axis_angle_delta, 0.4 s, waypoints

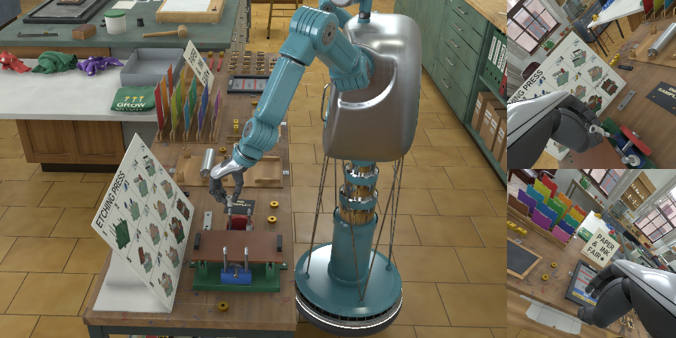R 345 -421 210, 0 0 -100, 100 0 0, 27, tips 14 26 124, 21 68 125, 4 68 125. L 299 617 160, -11 -1 -99, -99 -12 11, 8, tips 15 -35 124, 24 -58 125, 6 -59 125. Base. Camera -79 1668 949, 24 -81 -53, -96 -29 0

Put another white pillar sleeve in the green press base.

right position: 0.0 0.0 0.0; gripper: 2.7; thumb: 0.0 0.0 0.0; index: 0.0 0.0 0.0; middle: 0.0 0.0 0.0
left position: 0.0 -0.1 -0.9; rotation: 0.31 -0.95 0.01 4.6; gripper: 0.0; thumb: 0.1 -0.8 -0.2; index: -0.1 0.5 -0.1; middle: 0.0 0.5 -0.2
base: 0.0 0.0 0.0
